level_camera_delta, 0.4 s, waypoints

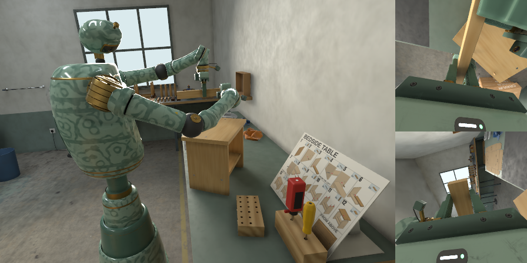R 120 195 1211, -10 1 100, 1 100 -1, 39. L 23 203 1210, 0 100 -1, 10 -1 -100, 17. Base. Camera 1443, -2 32 95, 100 7 0

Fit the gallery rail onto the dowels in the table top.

R500500497499500501523 L500500500499499501483 B500500500
